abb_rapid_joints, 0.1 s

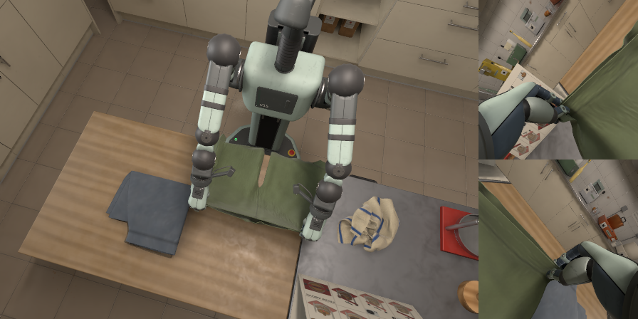R joints 156 -9 2 109 -3 -10 10, 547 -151 195, -1 0 -100, 100 -1 -1, 0, tips 13 32 105, 18 43 106, 3 41 106, -11 38 102. L joints 155 -11 -10 109 -15 -9 7, 551 192 197, 0 0 -100, -100 1 0, 0, tips 18 -38 104, 19 -46 107, 4 -32 101, -10 -38 102. Torso joints 664. Base. Camera 740 -5 1142, -37 -7 -93, -25 97 3
T_ROB_R: MoveAbsJ [156.4,-9.4,1.9,108.9,-2.6,-10.5,9.8], vmax, fine, tool0;
T_ROB_R: g_MoveTo 0.0;
T_ROB_R: Set_thumb [13.3,32.0,105.1];
T_ROB_R: Set_index [18.3,42.9,105.8];
T_ROB_R: Set_middle [2.7,40.6,106.3];
T_ROB_R: Set_ring [-10.7,38.2,102.2];
T_ROB_L: MoveAbsJ [155.0,-11.3,-10.2,108.7,-14.8,-9.2,7.0], vmax, fine, tool0;
T_ROB_L: g_MoveTo 0.0;
T_ROB_L: Set_thumb [17.6,-38.4,103.6];
T_ROB_L: Set_index [18.9,-46.2,106.7];
T_ROB_L: Set_middle [4.2,-31.7,101.3];
T_ROB_L: Set_ring [-10.4,-37.9,102.5];
Set_torso [664.0];
Set_base [0.0,0.0,0.0];

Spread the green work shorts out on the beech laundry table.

T_ROB_R: MoveAbsJ [150.5,-9.4,1.4,103.8,-2.3,-9.9,9.6], vmax, fine, tool0;
T_ROB_R: Set_thumb [20.1,76.0,73.7];
T_ROB_R: Set_index [14.3,16.0,89.5];
T_ROB_R: Set_middle [5.5,24.6,95.7];
T_ROB_R: Set_ring [-10.6,38.6,102.5];
T_ROB_L: MoveAbsJ [149.6,-10.6,-10.4,104.2,-13.8,-8.4,7.6], vmax, fine, tool0;
T_ROB_L: Set_thumb [19.8,-76.5,74.6];
T_ROB_L: Set_index [13.6,-14.4,88.4];
T_ROB_L: Set_middle [5.2,-26.8,97.5];
T_ROB_L: Set_ring [-10.3,-38.6,102.4];
